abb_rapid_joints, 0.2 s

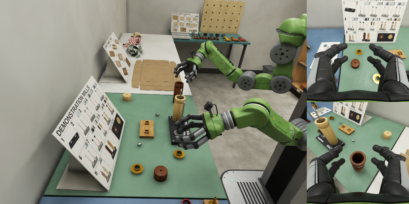R joints 36 -15 79 59 95 -118 76, 570 -294 978, 66 54 -53, 63 -77 0, 71, tips 18 -44 147, 18 43 146, -18 44 147, -18 -43 146. L joints 15 -25 88 62 41 -75 92, 661 274 1015, 90 -8 -44, -9 -100 0, 51, tips 18 34 146, 18 -33 147, -18 -34 146, -18 34 146. Torso joints 594. Base. Camera 787 821 1480, -4 -85 -52, -100 2 5
T_ROB_R: MoveAbsJ [35.6,-15.2,79.0,59.4,95.4,-118.2,75.5], vmax, fine, tool0;
T_ROB_R: g_MoveTo 71.4;
T_ROB_R: Set_thumb [18.4,-43.9,146.6];
T_ROB_R: Set_index [18.4,43.5,146.4];
T_ROB_R: Set_middle [-18.4,43.5,146.9];
T_ROB_R: Set_ring [-18.4,-43.2,146.5];
T_ROB_L: MoveAbsJ [15.1,-24.9,87.9,61.6,41.0,-74.6,92.3], vmax, fine, tool0;
T_ROB_L: g_MoveTo 51.0;
T_ROB_L: Set_thumb [18.4,34.0,146.4];
T_ROB_L: Set_index [18.4,-33.1,146.5];
T_ROB_L: Set_middle [-18.4,-33.9,146.3];
T_ROB_L: Set_ring [-18.4,33.5,146.3];
Set_torso [593.6];
Set_base [0.0,0.0,0.0];

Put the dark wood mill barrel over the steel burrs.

T_ROB_R: MoveAbsJ [34.7,-15.6,77.4,60.0,93.7,-116.1,73.7], vmax, fine, tool0;
T_ROB_R: g_MoveTo 71.7;
T_ROB_R: Set_thumb [18.4,-44.0,146.6];
T_ROB_R: Set_index [18.4,43.7,146.4];
T_ROB_R: Set_middle [-18.4,43.8,146.9];
T_ROB_R: Set_ring [-18.4,-42.6,146.5];
T_ROB_L: g_MoveTo 51.5;
T_ROB_L: Set_thumb [18.4,34.2,146.4];
T_ROB_L: Set_index [18.4,-33.2,146.2];
T_ROB_L: Set_middle [-18.4,-33.8,146.3];
T_ROB_L: Set_ring [-18.4,33.9,146.2];
